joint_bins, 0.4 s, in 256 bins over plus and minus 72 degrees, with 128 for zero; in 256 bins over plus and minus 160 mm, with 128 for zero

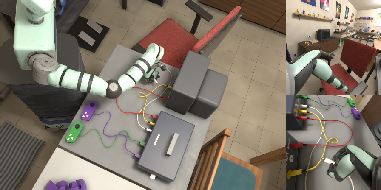R joints 81 39 -60 69 119 -134 -93, 612 -214 52, 52 -16 -84, -85 -23 -48, 2, tips 14 28 90, 16 48 92, 5 38 53. L joints 7 85 18 134 79 -59 113, 480 281 235, 36 -67 -65, -89 -45 -3, 81, tips 13 10 103, 18 -89 104, 3 -89 105. Torso joints 185. Base. Camera 398 -811 1305, 10 38 -92, 99 -13 5

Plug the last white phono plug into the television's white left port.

128 128 124 128 115 111 90 2 129 129 127 128 128 128 128 128 128 128 128 128 128 128 128 128 255 128 128 128 128 128 128 128 128 128 128 128 128 128
